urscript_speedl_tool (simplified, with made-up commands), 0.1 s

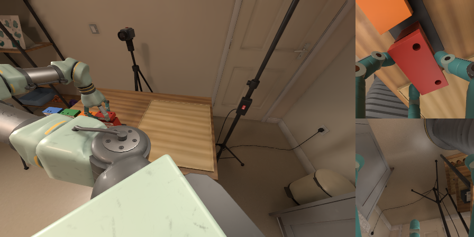R 380 282 -118, 0 100 0, -57 0 82, 142, tips 0 -82 147, 71 41 147, -71 41 147. L -389 430 449, 0 100 0, 15 0 99, 59, tips 0 39 147, 31 -19 147, -31 -19 146. Base. Head 55 45. Camera 576, 0 71 71, 100 0 0

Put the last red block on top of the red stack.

right: speedl(in_tool([0.000, 0.000, 0.000, 0.00, 0.00, 0.00]), a=5)
right: rq_move(0)
right: set_thumb([0.000, 0.000, 0.000])
right: set_index([0.000, 0.000, 0.000])
right: set_middle([0.000, 0.000, 0.000])
left: speedl(in_tool([-0.001, 0.001, 0.016, 0.00, 0.00, 0.00]), a=5)
left: rq_move(176)
left: set_thumb([0.000, 0.000, 0.000])
left: set_index([0.000, 0.000, 0.000])
left: set_middle([0.000, 0.000, 0.000])
set_base([0.000, 0.000, 0.00])
set_head([0.00, 0.00])
